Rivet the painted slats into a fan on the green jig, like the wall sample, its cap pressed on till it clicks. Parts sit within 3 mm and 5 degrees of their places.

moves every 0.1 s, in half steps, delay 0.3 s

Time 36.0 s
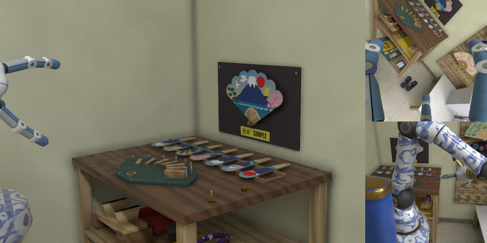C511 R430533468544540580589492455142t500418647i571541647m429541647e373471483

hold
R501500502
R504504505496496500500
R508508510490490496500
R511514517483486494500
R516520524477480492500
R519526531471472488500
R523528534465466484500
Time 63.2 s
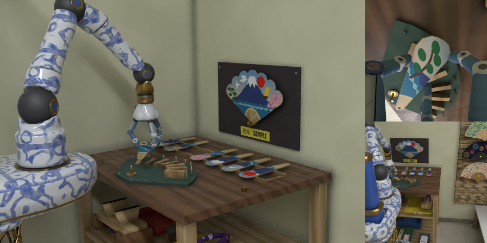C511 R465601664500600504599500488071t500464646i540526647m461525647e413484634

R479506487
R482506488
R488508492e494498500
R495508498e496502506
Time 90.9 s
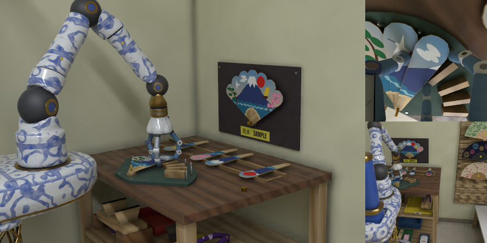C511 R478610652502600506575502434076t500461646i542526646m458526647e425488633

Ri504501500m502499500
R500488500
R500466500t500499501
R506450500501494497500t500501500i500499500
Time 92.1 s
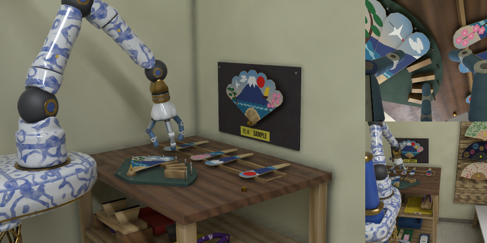C511 R486597652516598514597487479082t500452647i543525646m458525647e421481623

R542494502483422470500m500499500
R545498503479424474500
R545502503472424479500e531514502
R546508503469422487500e536522509
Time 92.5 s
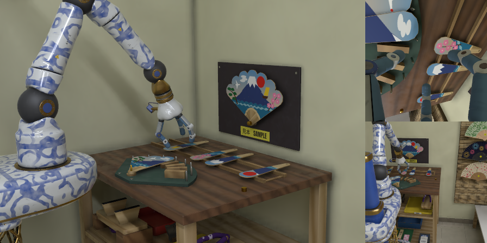C511 R495594652530593522586464536081t500452647i542524646m458525647e424479615

R545514503465422495500e545528510
R544516502466424501500e553534509
R542518502467424509500
R540520503469424513500
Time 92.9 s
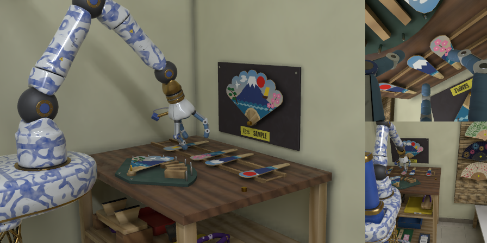C511 R505595653530593520545468583081t500452647i542524646m458524647e431482614

R540520503472424516500
R540520503477426518500
R540520503482426518500
R529516503488444513500
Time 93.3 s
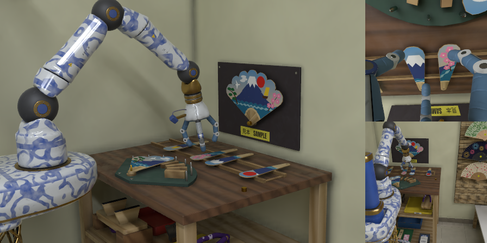C511 R514599653514599509491492599081t500452647i542524646m458524647e444491616

R513506501496472506500
R502500499
hold
hold
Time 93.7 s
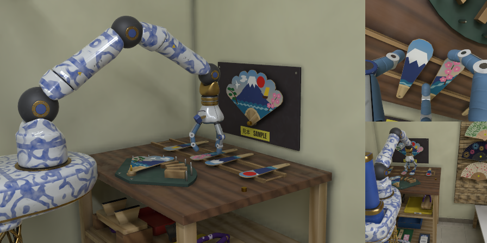C511 R521603654500600500448500585081t500452647i542524646m458524647e457504617

R509514505t500501500i498499500m502499500
R516528508499502498500t500505500i493496500m507496500
R523534510t500501500i499499500m502499500
R521534509499502498500t500505499i494497499m506497499
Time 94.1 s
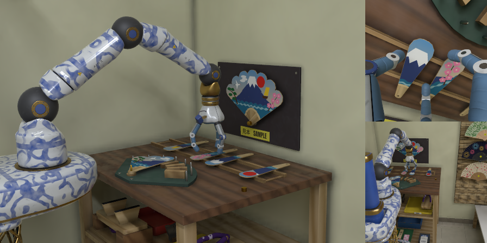C511 R521603654500600500447500585081t500452647i542524646m458524647e458504616

R513528505t500499500i501501500m499501500
R506522504
R503516501
R502516499
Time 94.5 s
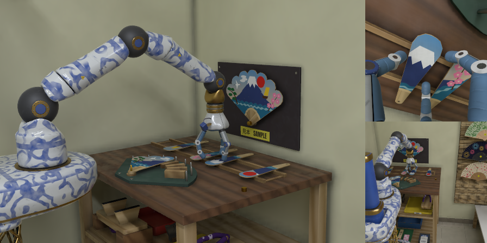C511 R525610656501600500448501585070t500456646i537522646m463521646e462511619

R500510500i501500500
hold
hold
hold
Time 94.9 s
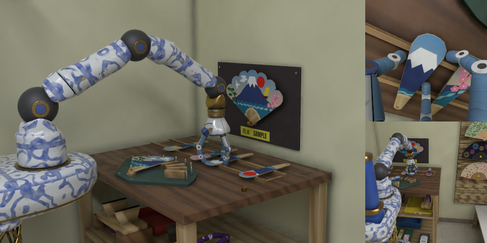C511 R526614656501600500448501585075t500454647i539523646m461523647e463514620

Rt500505500
hold
Rt500505500
Rt500505500
Rt500505500
